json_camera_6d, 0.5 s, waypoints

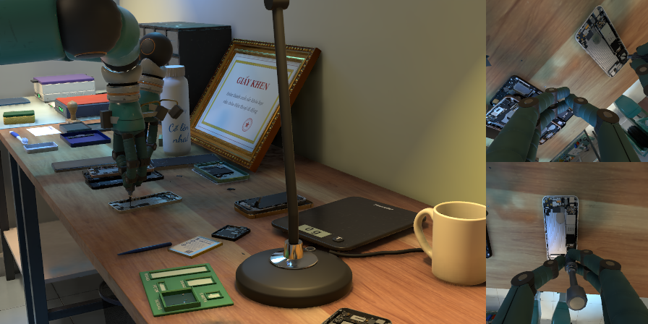R -211 31 1250, 3 97 24, 57 18 -80, 3, tips 0 -10 145, 12 9 146, -12 13 145. L -223 0 1384, -18 98 1, -34 -5 -94, 0, tips 0 6 145, 12 -4 146, -12 -3 146. Base. Camera 391, -2 -97 -25
{"right": {"position": [-0.211, 0.031, 1.250], "rotation": [0.823, -0.160, 0.545, 0.567, 0.184, -0.803], "gripper": 0.003, "thumb": [0.000, -0.010, 0.145], "index": [0.012, 0.009, 0.146], "middle": [-0.012, 0.013, 0.145]}, "left": {"position": [-0.223, 0.000, 1.384], "rotation": [0.922, 0.174, -0.345, -0.341, -0.052, -0.939], "gripper": 0.000, "thumb": [0.000, 0.006, 0.145], "index": [0.012, -0.004, 0.146], "middle": [-0.012, -0.003, 0.146]}, "base": [0.000, 0.000, 0.000]}

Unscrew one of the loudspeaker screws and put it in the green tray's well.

{"right": {"position": [-0.211, 0.033, 1.250], "rotation": [0.823, -0.160, 0.545, 0.568, 0.184, -0.803], "gripper": 0.000, "thumb": [0.000, 0.005, 0.139], "index": [0.012, 0.005, 0.145], "middle": [-0.012, -0.005, 0.137]}, "left": {"position": [-0.223, 0.000, 1.384], "rotation": [0.922, 0.174, -0.345, -0.341, -0.052, -0.939], "gripper": 0.000, "thumb": [0.000, 0.004, 0.144], "index": [0.012, -0.002, 0.145], "middle": [-0.012, -0.002, 0.146]}, "base": [0.000, 0.000, 0.000]}
